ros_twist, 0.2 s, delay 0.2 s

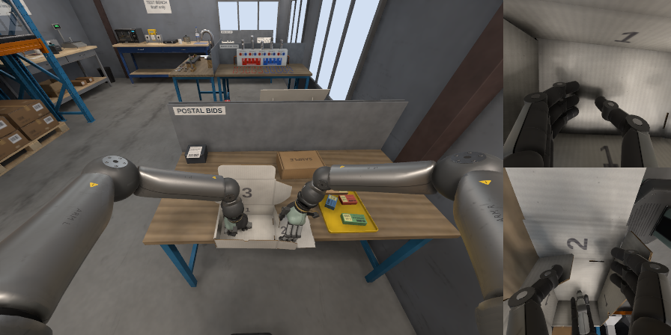R 527 -149 58, -1 32 -95, -99 -10 -2, 73, tips 0 -47 145, 23 44 147, 0 44 146, -23 44 146. L 545 43 26, 20 -4 -98, -3 -100 3, 23, tips 0 21 145, 23 -21 146, 0 -20 146, -23 -19 147. Base. Camera 136 -4 746, 75 -2 -66, -3 -100 0

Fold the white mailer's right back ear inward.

right_twist: {linear: {x: 0.046, y: 0.113, z: -0.011}, angular: {x: -0.06, y: -0.46, z: -0.31}}
right_gripper: {position: 0.070}
right_thumb: {thumb_x: 0.000, thumb_y: 0.000, thumb_z: 0.000}
right_index: {index_x: 0.000, index_y: 0.000, index_z: 0.000}
right_middle: {middle_x: 0.000, middle_y: 0.000, middle_z: 0.000}
right_ring: {ring_x: 0.000, ring_y: 0.000, ring_z: 0.000}
left_twist: {linear: {x: 0.000, y: 0.000, z: 0.000}, angular: {x: 0.00, y: 0.00, z: 0.00}}
left_gripper: {position: 0.024}
left_thumb: {thumb_x: 0.000, thumb_y: 0.000, thumb_z: 0.000}
left_index: {index_x: 0.000, index_y: 0.000, index_z: 0.000}
left_middle: {middle_x: 0.000, middle_y: 0.000, middle_z: 0.000}
left_ring: {ring_x: 0.000, ring_y: 0.000, ring_z: 0.000}
cmd_vel: {linear: {x: 0.000, y: 0.000}, angular: {z: 0.00}}
